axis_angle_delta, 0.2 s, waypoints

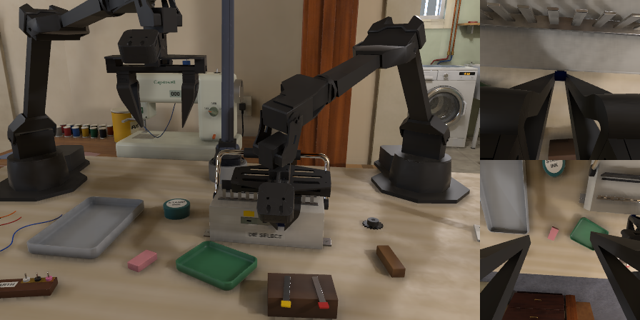R 342 -85 224, -3 -1 -100, 1 100 -1, 66. L 368 111 51, -27 4 -96, 14 99 1, 11. Camera 955 60 349, -95 -3 -30, -3 100 -1

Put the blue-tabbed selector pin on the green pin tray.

right position: 0.0 0.0 0.0; rotation: 0.61 0.79 0.06 0.1
left position: 1.8 -0.3 0.0; rotation: -0.84 -0.48 -0.26 0.8; gripper: 0.1
